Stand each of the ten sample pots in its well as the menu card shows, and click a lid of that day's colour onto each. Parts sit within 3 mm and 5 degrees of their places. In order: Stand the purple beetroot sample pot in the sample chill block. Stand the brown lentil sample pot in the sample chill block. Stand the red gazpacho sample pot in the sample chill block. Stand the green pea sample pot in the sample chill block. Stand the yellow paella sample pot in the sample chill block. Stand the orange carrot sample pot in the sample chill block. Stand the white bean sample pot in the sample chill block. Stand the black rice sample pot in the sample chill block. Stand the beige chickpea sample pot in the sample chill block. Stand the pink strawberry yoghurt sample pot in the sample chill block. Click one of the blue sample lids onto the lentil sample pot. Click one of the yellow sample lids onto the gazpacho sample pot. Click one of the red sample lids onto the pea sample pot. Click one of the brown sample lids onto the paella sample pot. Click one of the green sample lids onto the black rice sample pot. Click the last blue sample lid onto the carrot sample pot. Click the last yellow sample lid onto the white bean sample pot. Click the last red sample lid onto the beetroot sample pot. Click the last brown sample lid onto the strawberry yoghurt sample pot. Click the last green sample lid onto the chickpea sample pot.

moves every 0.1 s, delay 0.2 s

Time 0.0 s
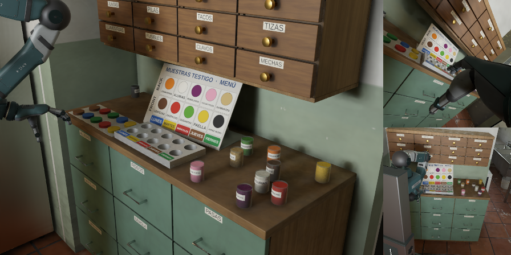C522 R384641576542588521583453529096t515488623i521606624m504606625e397545577

hold
B500500497
B500500489
B500500477
B500500466
B500500455
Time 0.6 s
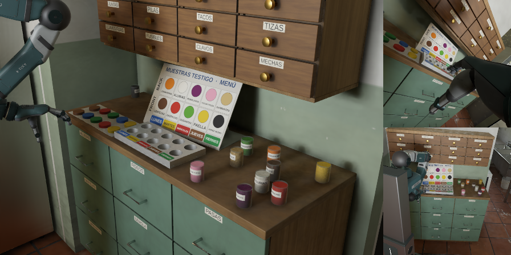C522 R385641575543588520584453528096t515488623i521606624m504606625e397545576

R500500499 B500500446
B500500437
B500500430
B500500424
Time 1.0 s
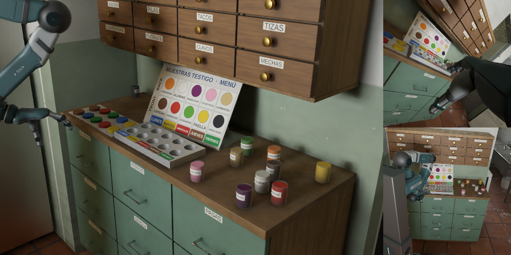C522 R388641564545588514587453516096t515488623i521606624m504606625e401545564

B500500420
B500500417
R500500499 B500500416
B500500417
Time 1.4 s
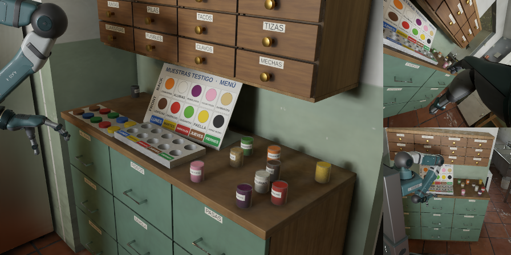C522 R392641545547588504588453496096t515488623i521606624m504606625e404545544

B500500420
R500500500500500500500 B500500425
B500500430
B500500436
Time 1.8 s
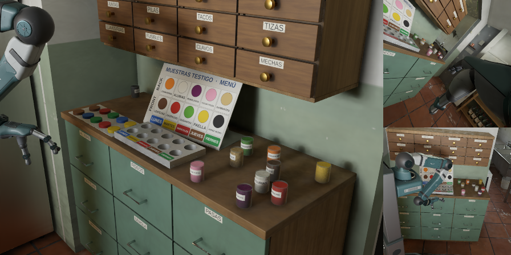C522 R390641525547588493585453476096t515488623i521606624m504606625e402545520

B500500445
B500500455
B500500466
B500500477
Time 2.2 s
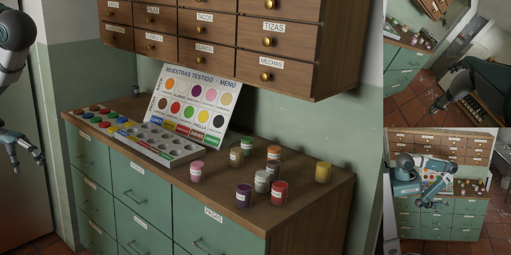C522 R386641510545588485579453461096t515488623i521606624m504606625e397545503

R500500501 B500500488
B504500497
B512500501
R501500500500500500500 B523500501
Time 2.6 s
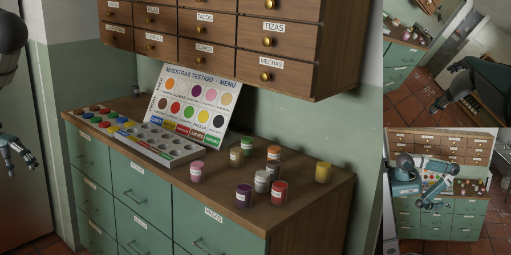C522 R384641505544588482577453457096t515488623i521606624m504606625e394545496

B534500501
B544500501
B553500501
B560500501
